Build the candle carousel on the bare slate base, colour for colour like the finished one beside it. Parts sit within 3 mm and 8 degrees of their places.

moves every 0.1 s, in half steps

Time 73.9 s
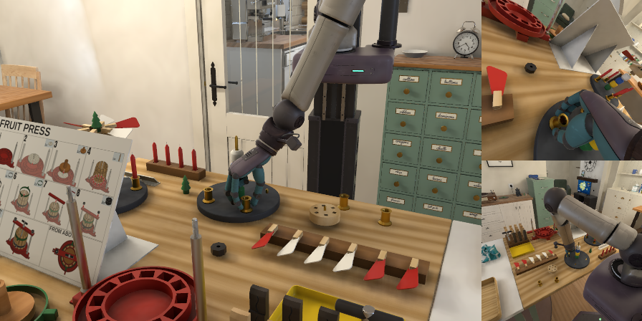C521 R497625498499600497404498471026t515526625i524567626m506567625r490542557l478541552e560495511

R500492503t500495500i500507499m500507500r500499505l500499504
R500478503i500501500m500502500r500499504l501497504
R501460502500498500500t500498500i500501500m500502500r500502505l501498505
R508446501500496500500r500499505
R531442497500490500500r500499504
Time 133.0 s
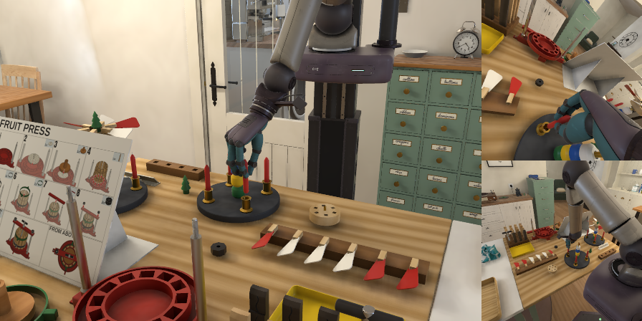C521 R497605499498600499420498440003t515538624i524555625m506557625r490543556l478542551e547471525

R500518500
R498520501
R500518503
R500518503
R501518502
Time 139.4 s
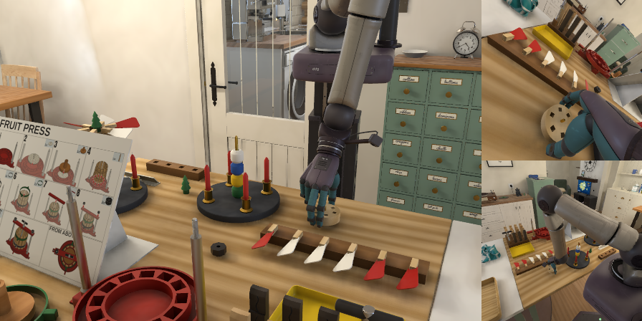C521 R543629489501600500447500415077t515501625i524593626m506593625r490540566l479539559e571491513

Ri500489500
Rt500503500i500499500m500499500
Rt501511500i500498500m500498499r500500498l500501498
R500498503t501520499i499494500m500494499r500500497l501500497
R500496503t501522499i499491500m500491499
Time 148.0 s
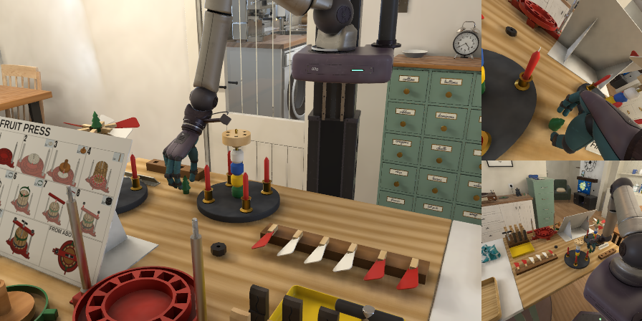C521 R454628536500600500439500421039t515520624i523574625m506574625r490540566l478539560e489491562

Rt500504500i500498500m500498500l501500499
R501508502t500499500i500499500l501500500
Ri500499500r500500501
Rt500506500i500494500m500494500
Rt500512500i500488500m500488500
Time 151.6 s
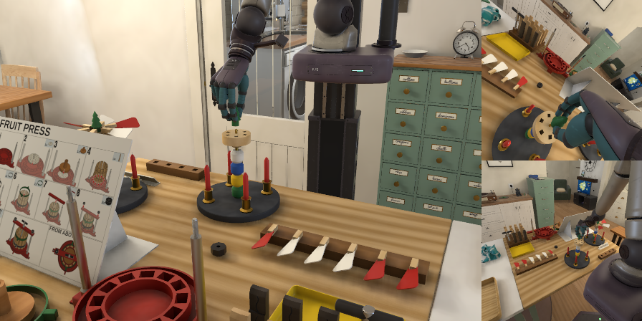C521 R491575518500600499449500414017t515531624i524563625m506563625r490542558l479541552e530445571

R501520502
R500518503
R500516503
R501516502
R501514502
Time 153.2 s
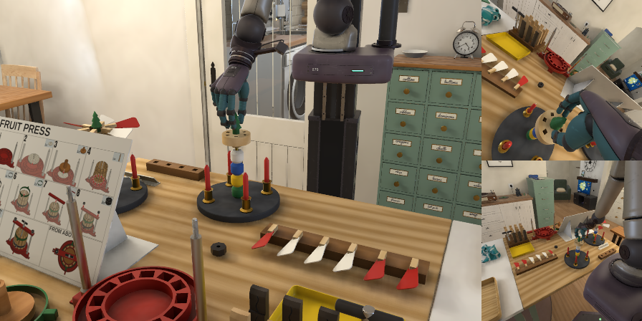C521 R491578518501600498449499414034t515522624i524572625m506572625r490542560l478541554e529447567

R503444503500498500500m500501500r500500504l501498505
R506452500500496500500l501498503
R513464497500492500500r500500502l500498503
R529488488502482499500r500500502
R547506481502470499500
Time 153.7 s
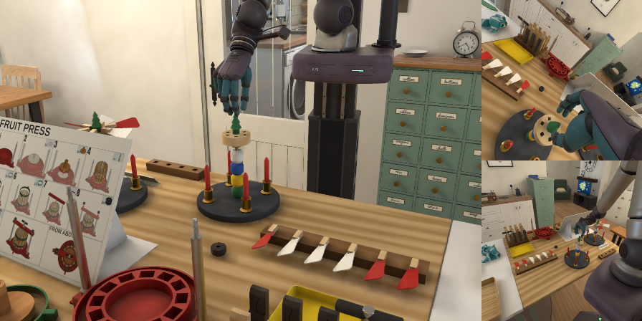C521 R494571517501600499455499411036t515521624i524572625m506572625r490541564l478539559e532443577

R561522473502460499500r500499501l501500501
R569530470502456499500t500505500i500495500m500495500r500499502
R573536468502454499500
R573540468500454500500t500505500i500495500m500495500
R572542464500452500500t500502500i499499500m500499500
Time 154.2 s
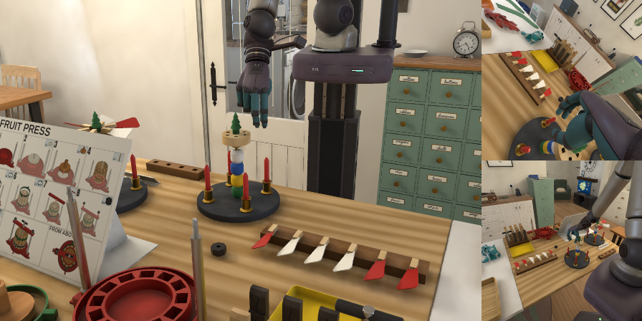C521 R509578510501600500486501401026t515526624i524567625m506567625r490540566l479539560e526446573

R568542462501452502500t500506498i499497499m500497499r500500498l500501498
R563542459503452500500t500501500i500499500m500499500r500500499l500501500
R556542457503454500500t500505499i500497499m500497499r500500498l500500499e467538452
R547540454501454502500t500504500i500498500r500500497l500500497
R541540449500454500500t500500501i500500501m500499500r500500501l500500501
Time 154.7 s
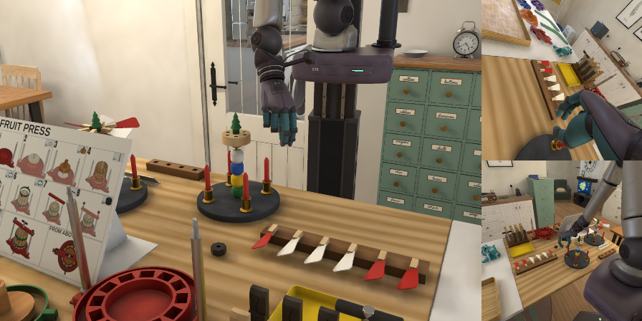C521 R521587501500600503521502402017t515532623i523564625m506564624r490540563l479539557e519454563

R534540444500452500500t500497501i500501501m500501501
R526542441501452502500r500500502l500500502
R519540436501452502500r500500501l500500501
R513540433501454502500
R507540428501454502500
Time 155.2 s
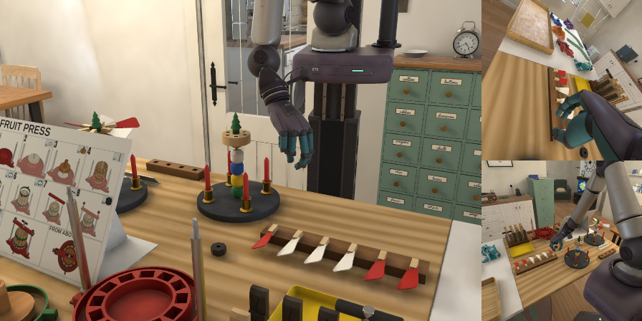C521 R526595487499600503553504415022t515528624i524565626m506565625r490540566l478539560e519463547

R500542426501454502500
R496546425501452502500
R494550423501452502500
R494556423500454503500e508592427
R496564425500456503500e505600432
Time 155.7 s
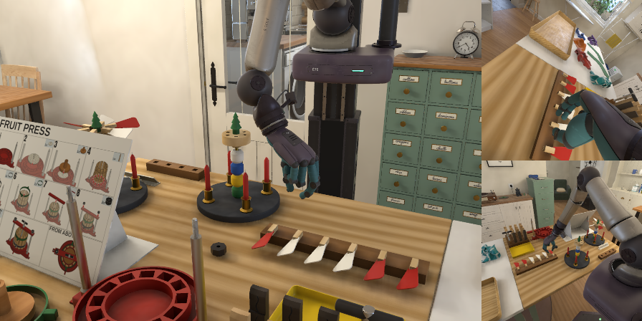C521 R525606470496600504578505438022t515528624i524565626m506565625r490540566l478539560e523479530

R496568440500464503500e500598445
R497568457500472503500
R499554477
R499536490
hold
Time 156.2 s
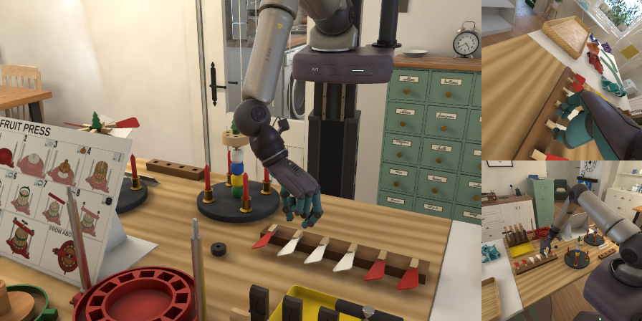C521 R524618463494600503587506451022t515528624i524565626m506565625r490540566l478539560e523495522

R498506501
hold
hold
hold
R500510503499500498500
R501522504
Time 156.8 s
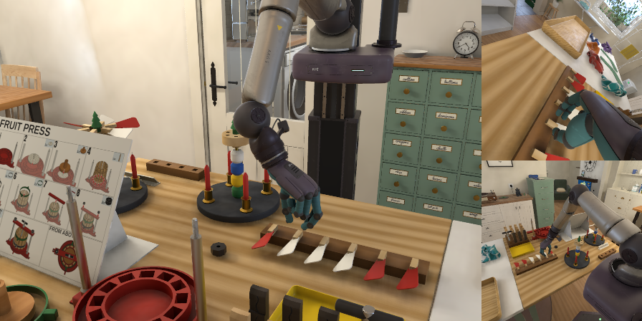C521 R524619463494600503587506451022t515528624i524565626m506565625r490540566l478539560e523496521

R501538504
R501542502t500501500i500499500
R501536502t500506499i500497499m500498499r500500499l500500499
R501526502t500501500i500499500m499500500r499500500l501500500
R500514503500500500500m500499500
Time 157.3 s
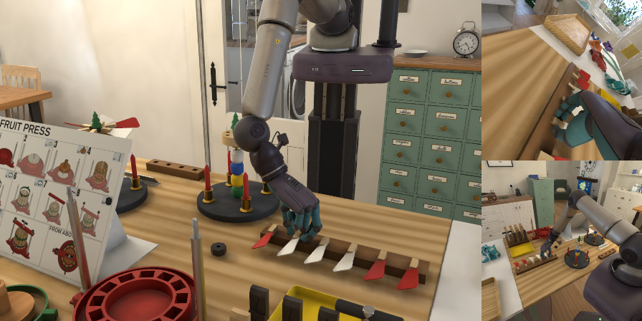C521 R524627463495600503587506451017t515531624i524563625m506564625r490540566l479539559e522503520

Rt500498500r500500501
hold
Rt500505500i500497500m500496500
Rt500504500m500496500
Rt500504500i500496500m500496500
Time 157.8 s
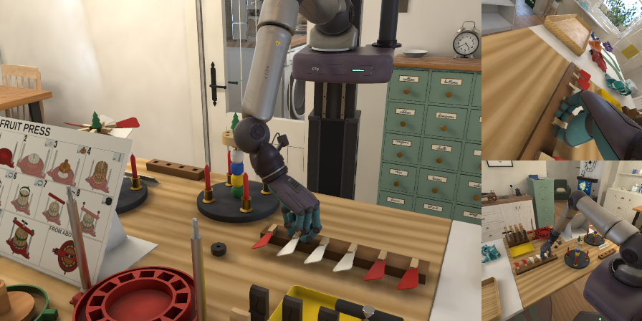C521 R525627463496600502587505451014t515533624i523562625m506562625r490540566l479539560e522503520

R498504504t500504500i500496500m500495500
Rt500499500i500496500
Ri500495500m500501500
Ri500495500
Ri500495500m500502500
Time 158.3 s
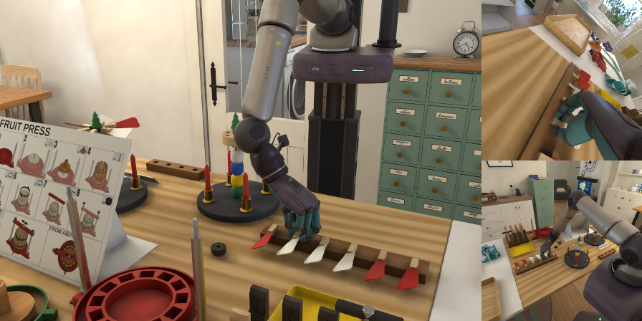C521 R525627462496600502587505451012t515532625i524558626m506560625r490540566l479539560e522503520

Rt500501500i500494500
Rt500505499i499497499m500497499r500500499
Rt501512497i499495498m500494498r500500497l500500498
Rt502518494i498493496m499492497
R497504505t502517494i498491496r500500497l500500497
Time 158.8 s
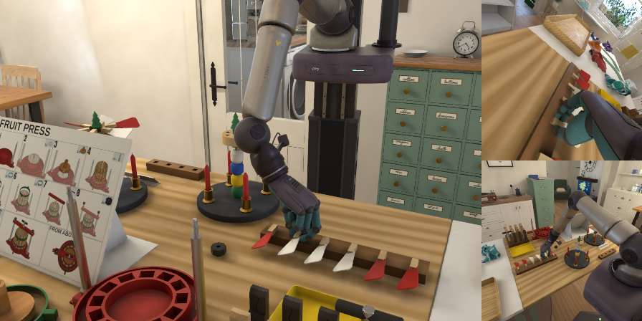C521 R525627462496600502587505451009t515534624i524556626m506559625r490540564l479539558e522503520

R497494505t502517495i498490496m499492497r500500497
R497482505r500500497l501501497
R498468504i498489496r500500497
R498454504r500500497l501501498e502466509
R494432508l500500498e502448517
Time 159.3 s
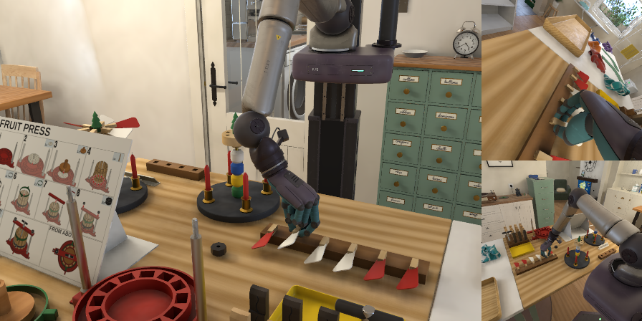C521 R525623463495600503587506451007t515534624i524556626m506558625r490540560l479540555e522499521

R487410516500504500500r500501497l500500498e502426527
R476390531500508500500e501408538
R462384548502514499500t502517494l500501498e499400551
R448390566502518499500e494400563
R440398578500522500500m500494497r499501499
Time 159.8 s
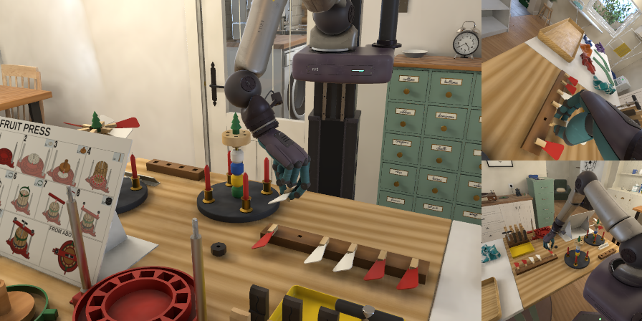C521 R519602470495600503584506445007t515534624i524555625m506558625r490541557l479541552e522480530

R433410587500526500500
R428420594500528500500
R425432599502530499500r500501499l500501499
R422438602502530499500e490444574
R420442603502530499500e490450574
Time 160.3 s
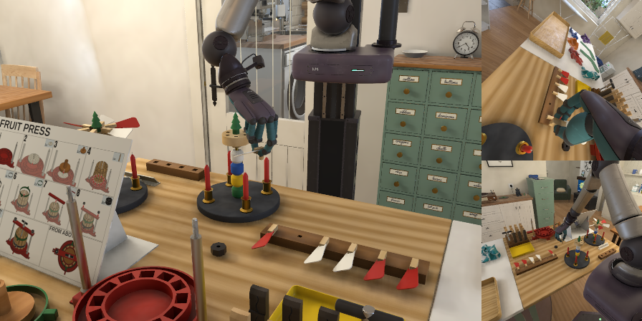C521 R504585489496600504571505430007t515534624i524555625m506558625r490542556l478542551e520464545

R420444603500530500500e493454572
R422448602500530500500e497460564
R426454595500528500500e497466555
R439468579503522500500e497478542
R458482558503516500500e495488528
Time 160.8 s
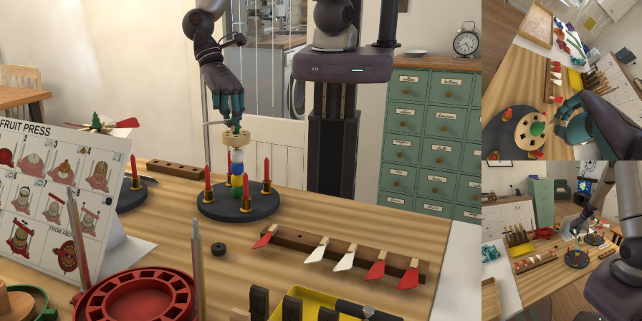C521 R487575509497600504555505416007t515534624i524555625m506558625r490543556l478542551e519456559

R476500534e492500512
R490510516500506500500e491504502
hold
hold
hold
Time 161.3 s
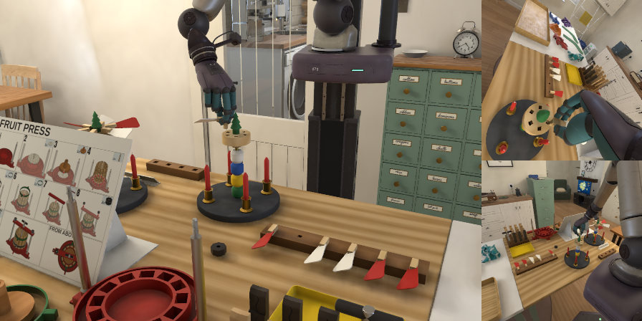C521 R484576513498600505551506414007t515534624i524555625m506558625r490543556l478542551e518456561

R501500502
R501500502
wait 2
R501498502500502497500
R500498500499504493500
R498498501500510487500
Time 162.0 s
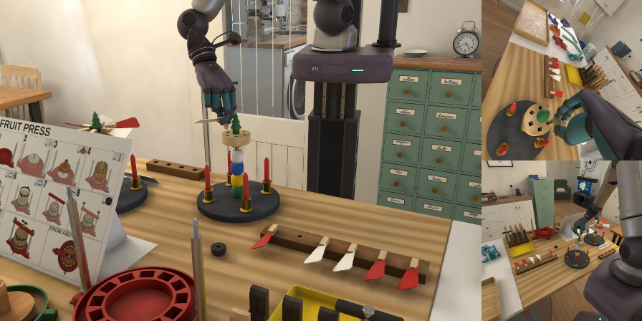C521 R484576513500600505550505413007t515534624i524555625m506558625r490543556l478542551e517456560

R497498500500514482500
R497498500499516480500
R497498500498514483500
R498500501498510489500
R498498501499508493500
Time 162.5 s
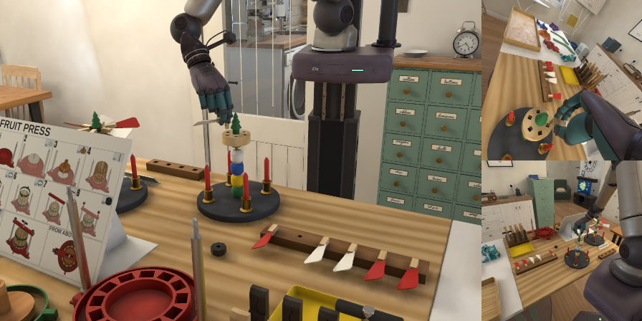C521 R484576513512599504541499409007t515534624i524555625m506558625r490543556l478542551e514459560

hold
hold
hold
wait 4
R504508502497500500500t504517494r500501500
R505516503
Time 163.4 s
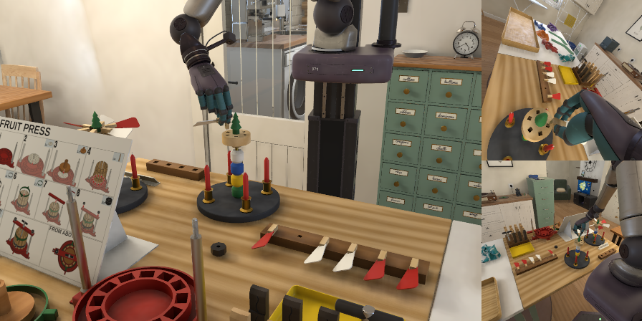C521 R484576513513599503540498408007t515534624i524555625m506558625r490543556l478542551e513459560

R505520503
R503518503
R501516502
R501514502
R501508502498498501500
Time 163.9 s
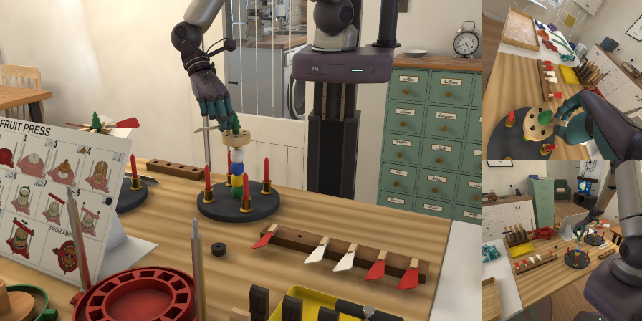C521 R484580513514599503540497408007t515534624i524555625m506557625r490543556l478542551e511461560

hold
hold
hold
R503506500
R503512500
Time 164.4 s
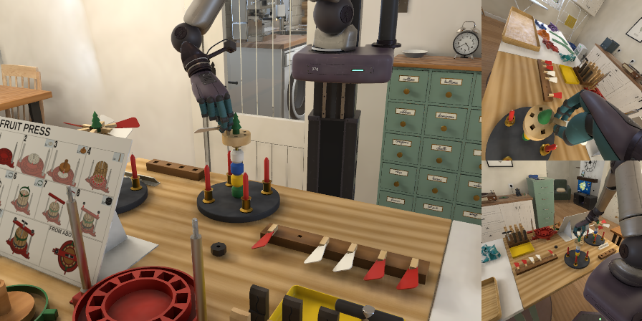C521 R484581513513599502541497409007t515534624i524555625m506557625r490543556l478542551e511461560

R501516502
R501516502t502513495i498492497m500496498
Rt501504499i499497499m500499499
R501506502t500499500i500501500m500501500
Rt500497500i500503500m500503500
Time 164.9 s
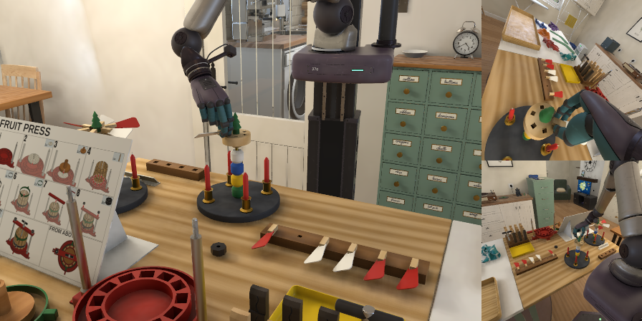C521 R484583513513599502541497409009t515533624i524557626m506559625r490543556l478542551e510463559

Rt500495500i500505500m500505500
Rt500493500i500510499m500508500r500498503l500498503
R501496502t500493500i500508500m500505501l500499503
R501484502t500497500r500498507l501498506
R503470500500498500500r500500504l500499503
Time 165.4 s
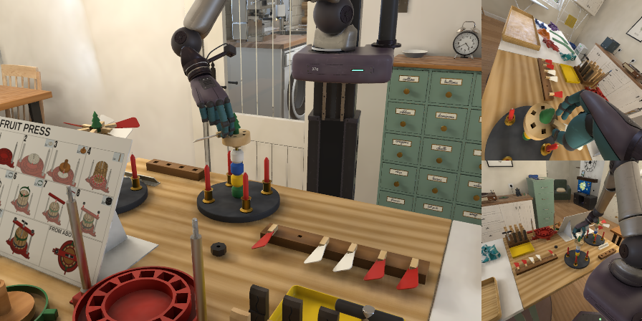C521 R484582513513599502541497409025t515526624i524566625m506566625r490541561l478540555e510463559

R509460492500494500500t500502500r500499503l501498504
R517462477500490503500r500500502l501499503
R535486451501480504500e517498480
R549518428501470507500r500500502
R560548411501460510500r500500502l500500501
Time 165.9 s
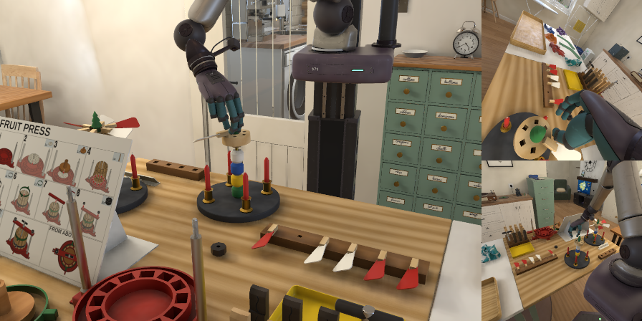C521 R490580504510599504552498415023t515528624i524566625m506566626r490541564l479539559e514461556

R562566404499458511500
R564576405499458511500
R563580408498460510500
R562584412498460510500e504576425
R560586414497462508500e505582427
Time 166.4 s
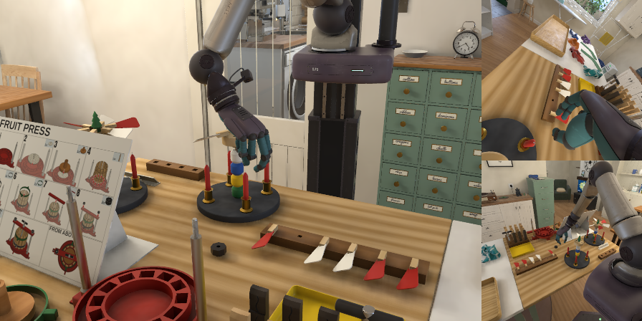C521 R502596484501600506575503434023t515528624i524566625m506566626r490541565l479539559e514474540

R557592416497464508500e508588430
R551596424497468508500e512592431
R541590441497474508500e510586444
R530578461497482505500
R516556481497490503500
